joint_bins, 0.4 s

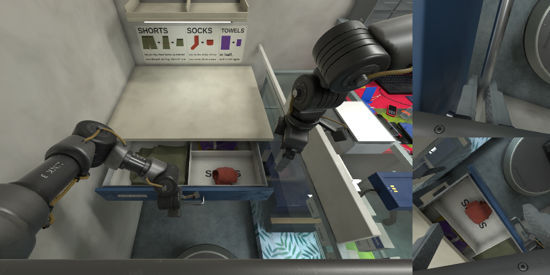R joints 117 33 -113 132 -70 12 117, 408 -222 410, -1 0 -100, -93 36 0, 108. L joints 65 11 -127 101 -52 -44 87, 371 122 46, 22 0 -98, -98 0 -22, 12. Torso joints 803. Base. Head 0 52. Camera 124 0 831, 62 0 -78, 0 -100 0

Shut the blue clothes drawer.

128 128 128 128 128 128 128 250 131 129 131 115 134 136 114 0 128 128 128 128 128 128
